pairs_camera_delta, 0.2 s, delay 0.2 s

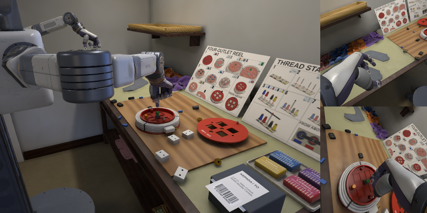R -10 -8 866, 0 91 40, 31 -38 87, 0, tips 22 46 81, 17 49 125, 6 43 75, -10 41 67, -22 38 61. L -403 -332 1276, 10 99 3, -95 11 -31, 27, tips 15 -14 124, 21 -77 125, 6 -34 76, -9 -32 67, -20 -34 61. Base. Camera 1225, 0 -92 -39

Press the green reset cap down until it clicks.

R: position x=+0 y=+5 z=-5 rotation rx=+15.8 ry=+0.2 rz=-0.6 thumb thumb_x=-2 thumb_y=-2 thumb_z=-1 index index_x=+0 index_y=-1 index_z=+0 middle middle_x=+0 middle_y=+0 middle_z=-1 ring ring_x=+0 ring_y=+0 ring_z=+0 little little_x=+0 little_y=+1 little_z=-2 | L: position x=+0 y=+0 z=+0 grip=-1 thumb thumb_x=+0 thumb_y=+0 thumb_z=+0 index index_x=+0 index_y=+0 index_z=+0 middle middle_x=+0 middle_y=+0 middle_z=+0 ring ring_x=+0 ring_y=+0 ring_z=+1 little little_x=+1 little_y=+0 little_z=+1 | base forward=+0 left=+0 turn_left=+0.0
